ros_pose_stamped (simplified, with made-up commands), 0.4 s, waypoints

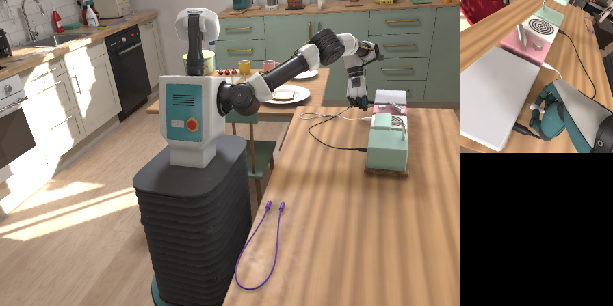R 457 -577 826, 20 -28 -94, -98 0 -21, 0, tips 18 36 106, 19 56 108, 7 45 63, -10 43 56, -22 41 51. Base. Camera -1097 -634 1468, 80 36 -47, 35 -93 -10
pose: {position: {x: 0.4572, y: -0.5772, z: 0.8263}, orientation: {x: 0.684, y: -0.708, z: 0.172, w: 0.026}}
gripper: {position: 0.0000}
thumb: {thumb_x: 0.0178, thumb_y: 0.0357, thumb_z: 0.1055}
index: {index_x: 0.0185, index_y: 0.0565, index_z: 0.1075}
middle: {middle_x: 0.0065, middle_y: 0.0448, middle_z: 0.0628}
ring: {ring_x: -0.0100, ring_y: 0.0434, ring_z: 0.0558}
little: {little_x: -0.0217, little_y: 0.0413, little_z: 0.0507}
base: {forward: 0.0000, left: 0.0000, turn_left: 0.000}

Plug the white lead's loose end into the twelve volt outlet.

pose: {position: {x: 0.4572, y: -0.5857, z: 0.8264}, orientation: {x: 0.685, y: -0.707, z: 0.172, w: 0.029}}
gripper: {position: 0.0005}
thumb: {thumb_x: 0.0204, thumb_y: 0.0561, thumb_z: 0.0923}
index: {index_x: 0.0238, index_y: 0.0365, index_z: 0.0926}
middle: {middle_x: 0.0065, middle_y: 0.0448, middle_z: 0.0627}
ring: {ring_x: -0.0101, ring_y: 0.0437, ring_z: 0.0556}
little: {little_x: -0.0213, little_y: 0.0413, little_z: 0.0507}
base: {forward: -0.0001, left: 0.0002, turn_left: 0.000}
